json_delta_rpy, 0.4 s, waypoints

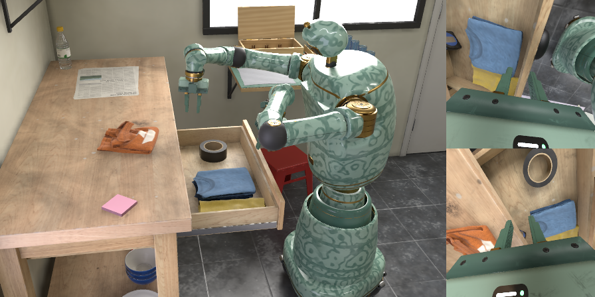R 614 -142 971, 7 8 -99, -98 20 -5, 33. L 369 46 888, 26 1 -97, -97 0 -26, 34. Base. Camera 776 1522 1737, -15 -86 -49, -99 16 1

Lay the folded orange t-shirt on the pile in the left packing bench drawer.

{"right": {"position": {"x": 14.4, "y": 12.2, "z": -11.6}, "rotation": {"roll": -0.4, "pitch": -0.9, "yaw": 0.6}, "grip": 0.33}, "left": {"position": {"x": 63.5, "y": -0.8, "z": 42.6}, "rotation": {"roll": -1.3, "pitch": 2.5, "yaw": -2.3}, "grip": 0.33}, "base": {"forward": -0.2, "left": 0.0, "turn_left": 0.0}}
